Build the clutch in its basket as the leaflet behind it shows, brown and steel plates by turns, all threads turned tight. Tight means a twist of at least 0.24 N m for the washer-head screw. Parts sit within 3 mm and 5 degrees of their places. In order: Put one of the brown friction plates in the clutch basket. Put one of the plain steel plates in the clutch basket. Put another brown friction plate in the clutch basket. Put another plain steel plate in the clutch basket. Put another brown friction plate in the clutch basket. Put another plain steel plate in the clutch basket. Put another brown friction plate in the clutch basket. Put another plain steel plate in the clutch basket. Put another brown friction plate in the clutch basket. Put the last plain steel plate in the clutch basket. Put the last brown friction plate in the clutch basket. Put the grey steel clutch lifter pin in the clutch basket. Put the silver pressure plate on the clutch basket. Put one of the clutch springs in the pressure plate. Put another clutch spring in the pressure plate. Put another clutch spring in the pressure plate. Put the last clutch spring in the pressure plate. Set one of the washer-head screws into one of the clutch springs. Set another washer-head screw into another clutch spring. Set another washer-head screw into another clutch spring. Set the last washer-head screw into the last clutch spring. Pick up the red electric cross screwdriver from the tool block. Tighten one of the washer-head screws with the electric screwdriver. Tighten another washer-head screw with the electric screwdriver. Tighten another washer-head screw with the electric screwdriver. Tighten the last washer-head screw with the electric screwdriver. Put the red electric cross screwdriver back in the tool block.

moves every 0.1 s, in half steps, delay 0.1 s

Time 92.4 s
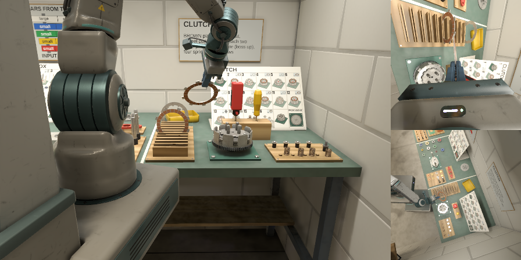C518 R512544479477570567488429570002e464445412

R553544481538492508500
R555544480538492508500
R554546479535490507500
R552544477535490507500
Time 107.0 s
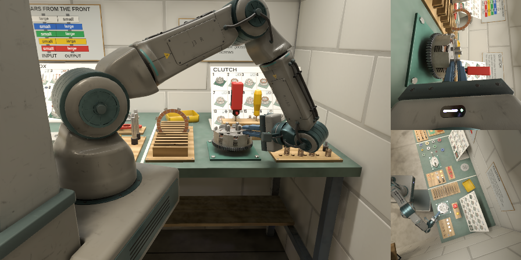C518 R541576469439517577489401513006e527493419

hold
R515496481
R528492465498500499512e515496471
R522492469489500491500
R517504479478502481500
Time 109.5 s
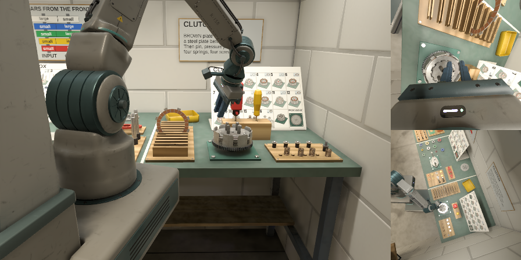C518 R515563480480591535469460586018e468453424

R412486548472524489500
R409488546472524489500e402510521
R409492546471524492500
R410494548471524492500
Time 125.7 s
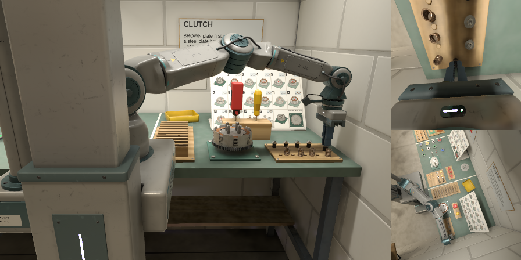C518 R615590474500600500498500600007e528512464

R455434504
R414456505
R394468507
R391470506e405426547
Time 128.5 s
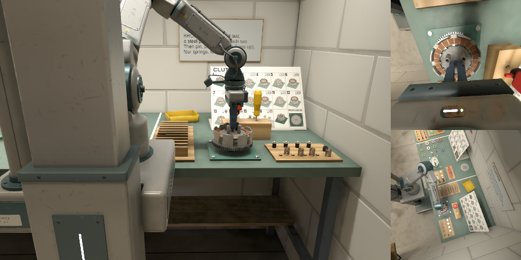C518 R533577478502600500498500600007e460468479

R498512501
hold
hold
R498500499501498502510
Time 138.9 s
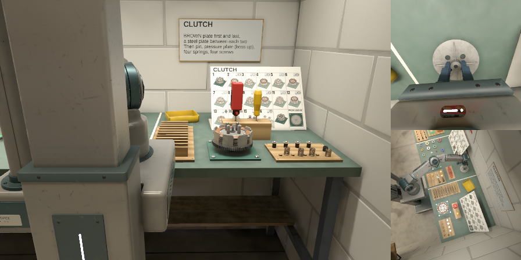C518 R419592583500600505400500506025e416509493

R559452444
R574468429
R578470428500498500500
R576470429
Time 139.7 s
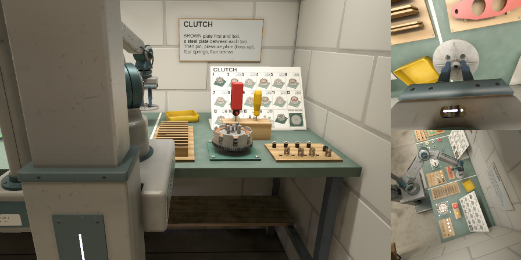C518 R448576556500600506400500504025e418477478

R576470431
R576472431
R576472431498498499500
R576476429
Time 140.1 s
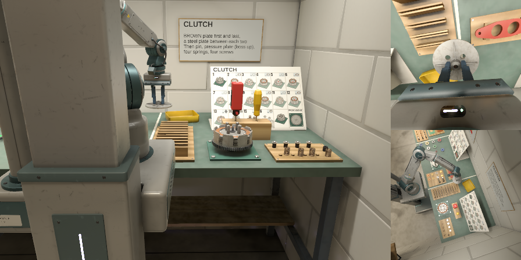C518 R466569539500600505400500503025e425465471

R576480429500498500500
R578484428e537466475
R579488428
R578494428500498500500
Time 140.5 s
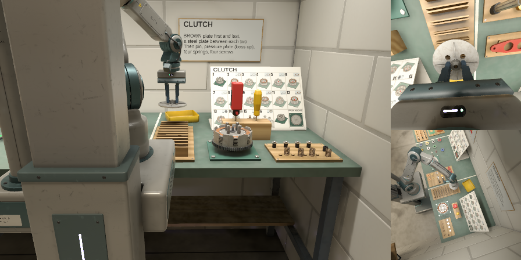C518 R481566526500600506400500502025e434457465

R578498428
R578500428
R578500428498498499500e541486491
R577500426e542490492
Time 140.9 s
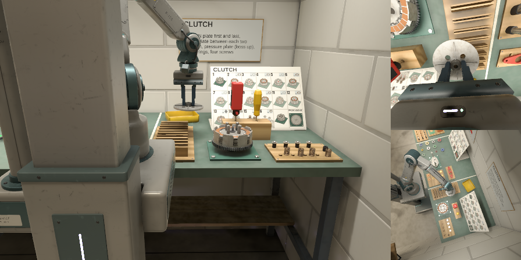C518 R498565511500600506400500500025e444453462

R577502426e547490491
R578500428500498500500e551492490
R578500428e551494490
R578500428e552496492
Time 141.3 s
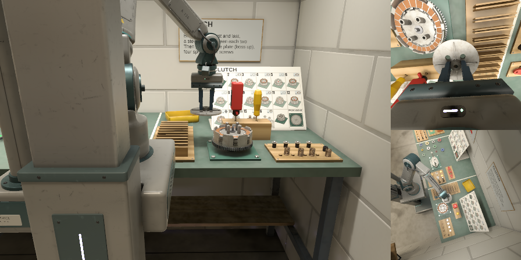C518 R514566495500600505400500499025e455451460

R578502428e553500496
R573508434500498500500e552504500
R561514443
R536510465
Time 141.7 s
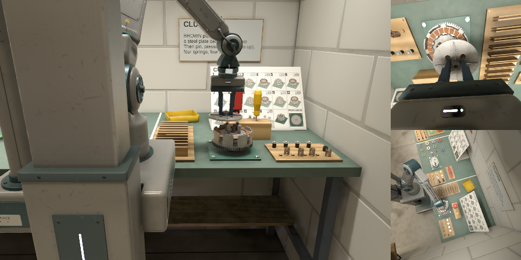C518 R530567480499600505400499498025e466452460

hold
hold
hold
R499508502501500498500
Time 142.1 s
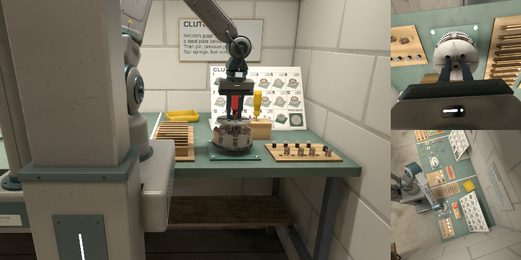C518 R533568477500600505400500498025e467452460

R497516505
R499518504
R501516502
hold
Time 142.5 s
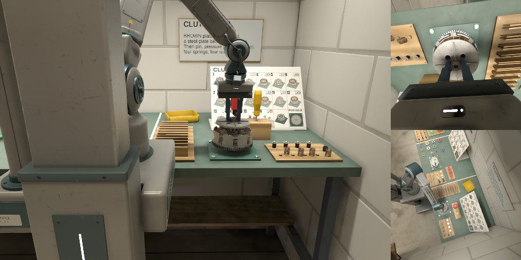C518 R533571478501600506400501498025e468453461

hold
hold
R500510500
R500522500
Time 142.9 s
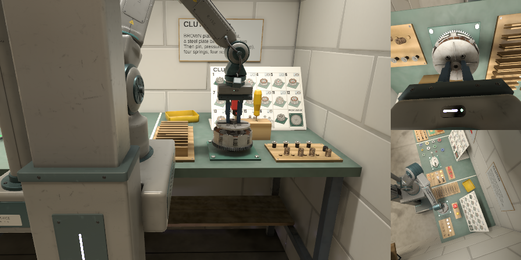C518 R533573478501600506400501498025e469454462

R500528500
R500526500
R500516500
hold
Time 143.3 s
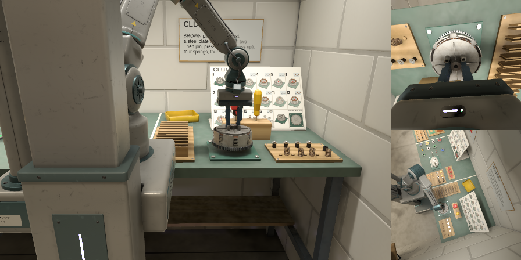C518 R533578478501600506400501497025e472456464

hold
R500500500500500500510
R500500500500500500509
hold
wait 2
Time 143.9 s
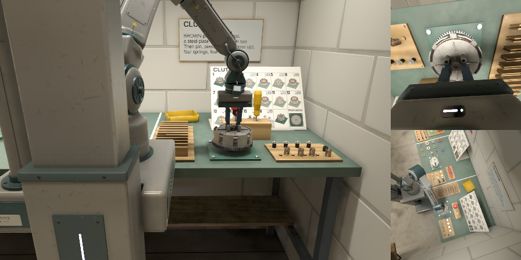C518 R533578478501600506400501498034e472456464

hold
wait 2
R499468498
R503442497500502500493e473478477
R528462490500514500500e495498497
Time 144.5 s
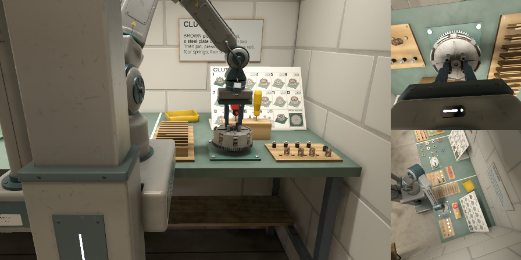C518 R533572478501600506400501498027e469453461

R556504484498528501500e530524525
R571524480497534503500e550538536
R573524478499534502500e551542533
R570524476498534501500
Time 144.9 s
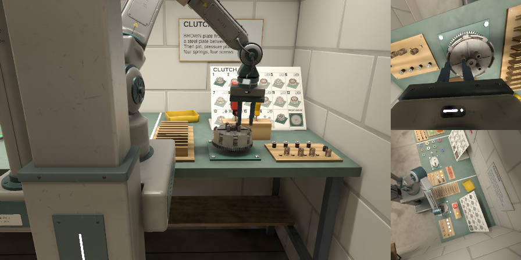C518 R545574474499600505402498520029e477460467

R578532476497536497500
R573528479498536499500
R569522479498534501500
R571522478498534501500
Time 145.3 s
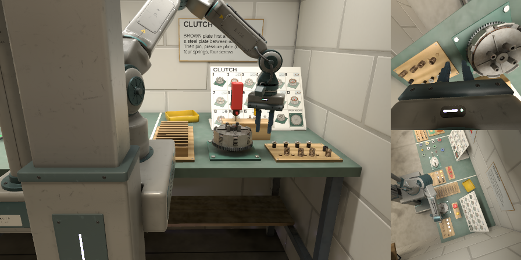C518 R562580469500600503411499546027e489470472

R571524478496534501500
R568522477496534501500e552554515
R565522480498532499500e548552509
R540514489499520498500e530532502
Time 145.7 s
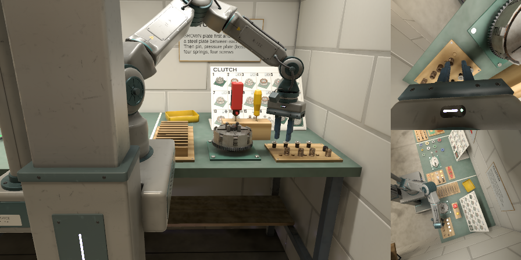C518 R577585465500600500425500566027e500481475

R513504496500508500500
R500498500
hold
R500504500
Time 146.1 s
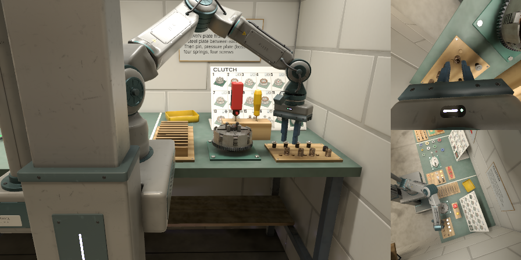C518 R578586464500600500428500569027e502483475

R497516505
R498532509
R500540506
R501534502
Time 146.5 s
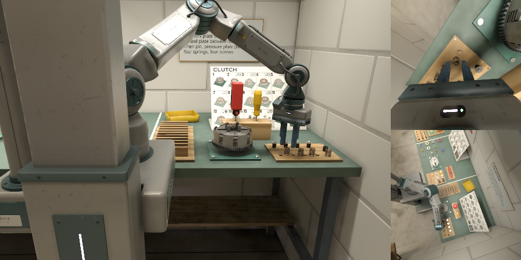C518 R578592465500600500428500569027e503486476

R499520502
hold
R500500500
hold
R500500500500500500473
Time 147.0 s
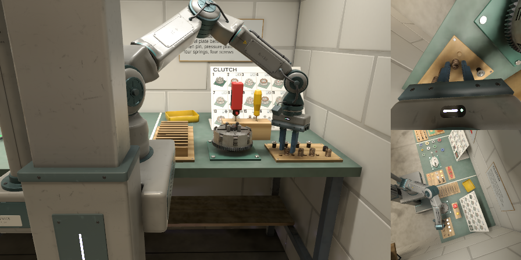C518 R578594465500600500428500569027e504487476

R500500500
hold
hold
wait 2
R500458500
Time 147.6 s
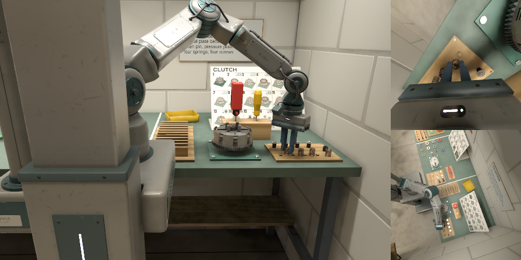C518 R578594465500600500428500569017e504487476

R494420502e469458494
R468420511e450450499
R441442525500500500500e435450506
R428452531e425450507
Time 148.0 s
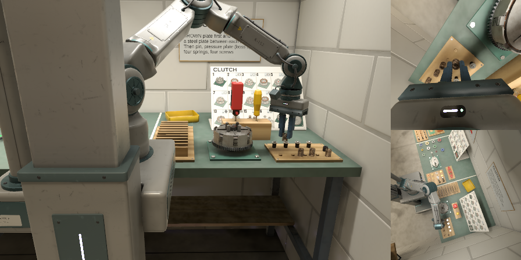C518 R572579468500600500428500569017e494477475

R424454532e424454503
R424460532e425458498
R422466534e424462496
R419472535e424466494
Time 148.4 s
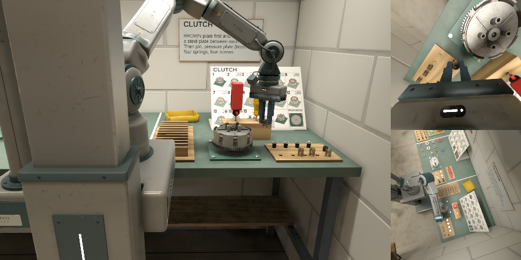C518 R555570475500600500427500569017e478468475

R419480535e426472494
R422492534e434478496
R434502531e447486496
R461504517e470494498
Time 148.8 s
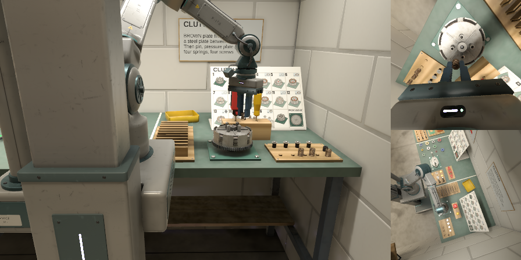C518 R538568483500600500427500569017e463463474

Re491498498
hold
hold
R502508501
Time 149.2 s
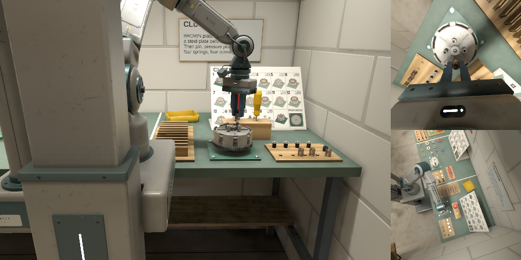C518 R537568483500600500427500569017e462462474

R504516499
R504524499
R500526500
R500528500
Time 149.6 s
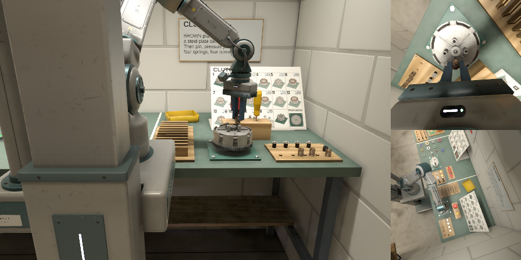C518 R538573483500600500427500569017e464464475

R500526500502500499500
R500516500
R500506500
hold
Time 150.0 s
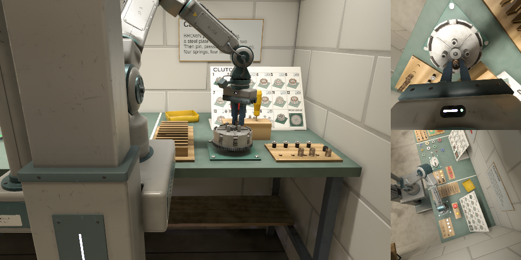C518 R538576483500600501427500569017e466466476

hold
R500500500500500500510
R500500500500500500509
hold
hold
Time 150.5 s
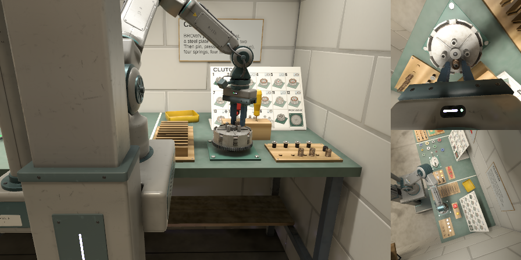C518 R538576483500600501427500569026e466466476

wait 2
R499474498
R507456496e487486489
R541476482
R577512472
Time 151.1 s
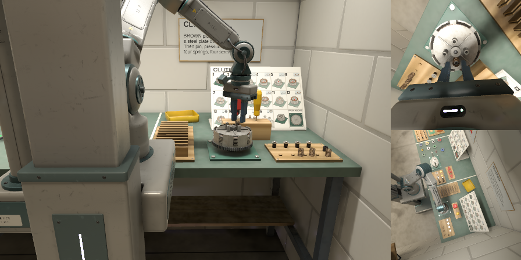C518 R539571482500600501427500569026e467464475

R598528464
R597530462e588544511
R595530461
R597530462
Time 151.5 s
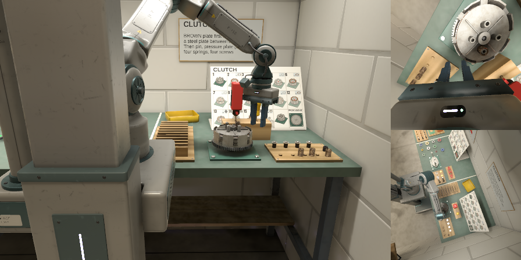C518 R559577475500600501427499569026e486473477

R597528462
R596528463499500498500
R596530463e581558486
R590528464
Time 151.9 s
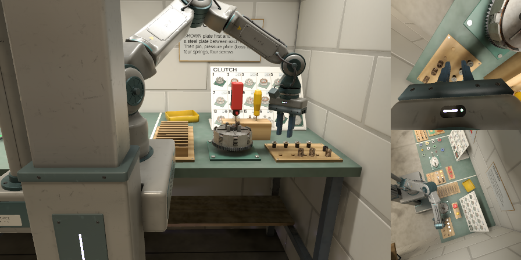C518 R580583467500600500427499569026e504484474

R556518478
hold
hold
hold
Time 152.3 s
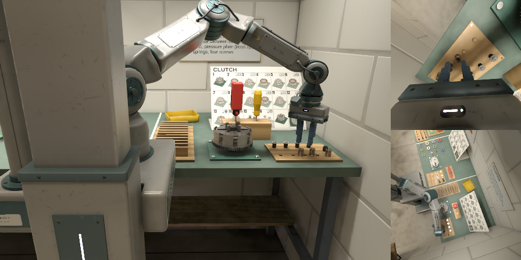C518 R590586463500600501427499569026e510489472

hold
hold
R496514501
R494530502498500501500
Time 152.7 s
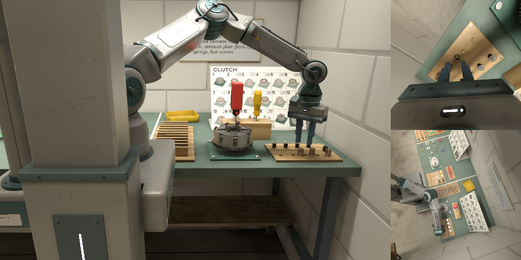C518 R590586463500600501427500569026e510489472

R496538501
R499534502
R500520500
R500508500
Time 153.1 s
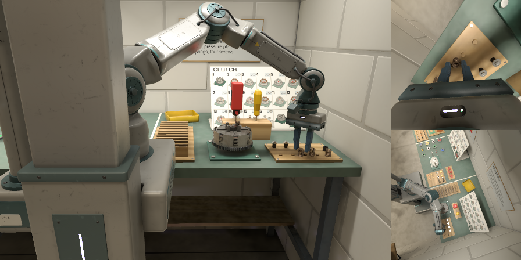C518 R589594463500600500427500569026e512492473

hold
hold
R500498500500500500474
hold
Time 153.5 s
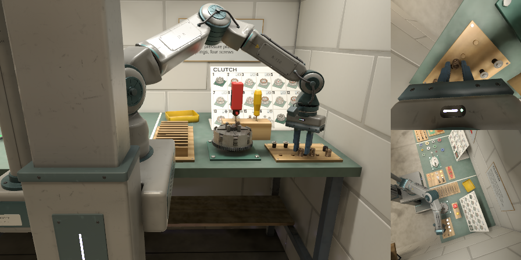C518 R589594463500600500427500569025e512492473

hold
hold
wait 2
R500460500
R492422502e474460497
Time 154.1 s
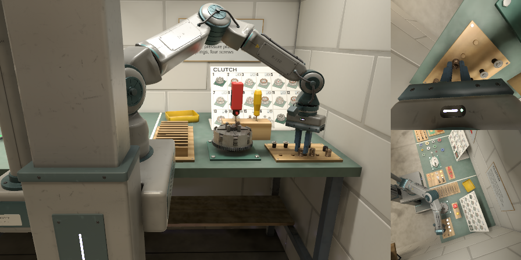C518 R589591463500600500427500569017e511491473

R458424512e448446506
R424450524e428442516
R407462530500500500500e418442517
R404462529e414444512
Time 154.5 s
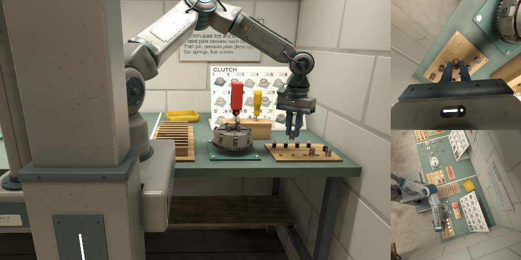C518 R576578467501600500427500569017e497478475

R402464529501500502500e412448506
R405464531
R405464531
R405464531
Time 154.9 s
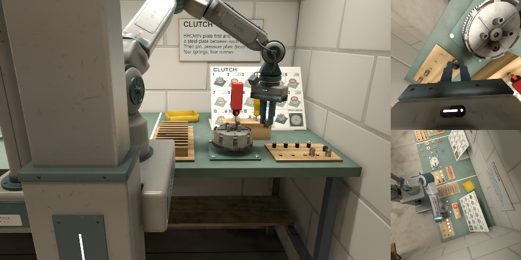C518 R555570474500600500427500569017e478467474

R403468531e411462488
R403478531e413468487
R409500530e428478489
R422516526e444490493
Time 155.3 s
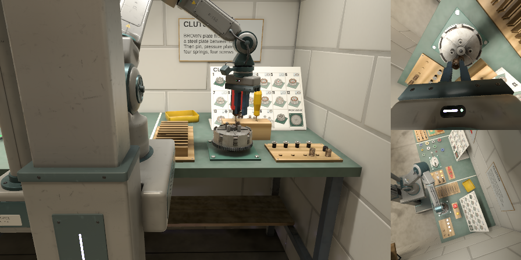C518 R535566480501600500427500569017e460460471

R452516515e468496498
Re490500501
hold
hold
